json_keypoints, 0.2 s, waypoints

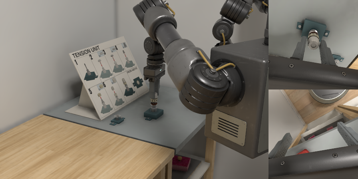R 306 -125 191, -10 -10 -99, -10 99 -9, 110. L 583 -9 98, 0 0 -100, -45 89 0, 32. Camera -559 951 637, 76 -57 -33, -60 -80 1
{"right": {"points": [318.1, -112.4, 309.3, 312.3, -189.3, 196.6, 299.3, -60.5, 184.4]}, "left": {"points": [583.1, -9.1, 217.9, 571.6, 14.4, 97.9, 595.0, -32.3, 97.9]}}

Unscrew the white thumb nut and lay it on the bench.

{"right": {"points": [317.4, -112.9, 309.4, 311.7, -189.2, 196.4, 300.1, -60.2, 184.8]}, "left": {"points": [582.8, -9.1, 217.8, 573.5, -4.6, 97.8, 592.0, -12.8, 97.8]}}
